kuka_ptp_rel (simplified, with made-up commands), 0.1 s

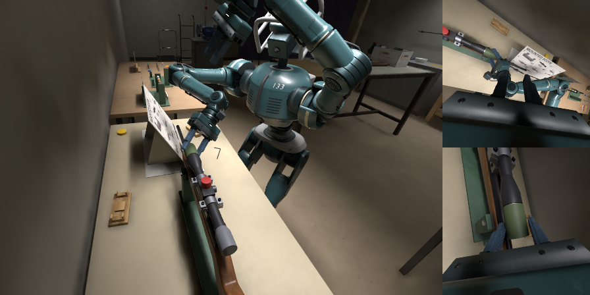R joints 96 20 -94 110 -139 73 20, 528 32 214, 77 24 -59, 64 -27 72, 49. L joints 128 23 -76 75 -65 93 55, 454 32 509, 31 -41 -86, -22 -91 35, 30. Torso joints 332. Base. Camera 878 526 629, -59 -59 -55, -74 67 7

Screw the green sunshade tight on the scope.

R: PTP_REL {A1 0.09, A2 -0.56, A3 -0.72, A4 0.39, A5 -1.74, A6 1.01, A7 0.37}
R: GRIP(8.9)
L: PTP_REL {A1 -0.01, A2 0.06, A3 0.01, A4 0.04, A5 0.01, A6 0.00, A7 -0.01}
